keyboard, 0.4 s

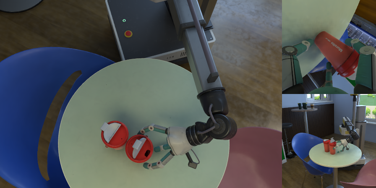R 21 872 124, -81 56 -16, -55 -83 -12, 93, tips 0 -54 147, 48 28 147, -47 27 146. Camera 1636, -1 94 34, 100 1 0

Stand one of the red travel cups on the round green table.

> a6 f1 s1 x19 thumb 0 5 0 index -6 -4 0 middle 6 -3 0
